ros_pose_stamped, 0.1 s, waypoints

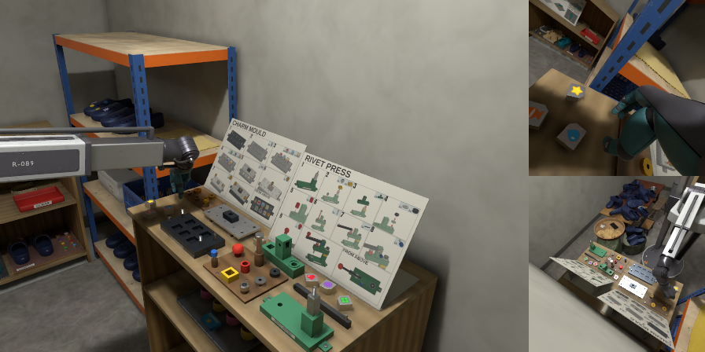R 708 202 55, 0 0 -100, 13 99 0, 43, tips 15 18 122, 23 76 123, 6 77 123, -8 31 78, -18 32 70. Base. Camera 249 -1068 704, 50 76 -40, 84 -55 1
pose: {position: {x: 0.7083, y: 0.2023, z: 0.0554}, orientation: {x: -0.068, y: -0.998, z: 0.000, w: 0.000}}
gripper: {position: 0.0431}
thumb: {thumb_x: 0.0149, thumb_y: 0.0185, thumb_z: 0.1218}
index: {index_x: 0.0233, index_y: 0.0760, index_z: 0.1229}
middle: {middle_x: 0.0064, middle_y: 0.0771, middle_z: 0.1231}
ring: {ring_x: -0.0083, ring_y: 0.0314, ring_z: 0.0778}
little: {little_x: -0.0185, little_y: 0.0320, little_z: 0.0701}
base: {forward: 0.0000, left: 0.0000, turn_left: 0.000}

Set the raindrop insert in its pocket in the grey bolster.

pose: {position: {x: 0.6958, y: 0.1931, z: 0.0711}, orientation: {x: -0.068, y: -0.998, z: 0.000, w: 0.000}}
gripper: {position: 0.0441}
thumb: {thumb_x: 0.0149, thumb_y: 0.0183, thumb_z: 0.1218}
middle: {middle_x: 0.0064, middle_y: 0.0774, middle_z: 0.1230}
ring: {ring_x: -0.0091, ring_y: 0.0310, ring_z: 0.0770}
little: {little_x: -0.0178, little_y: 0.0325, little_z: 0.0702}
base: {forward: -0.0003, left: -0.0002, turn_left: 0.000}
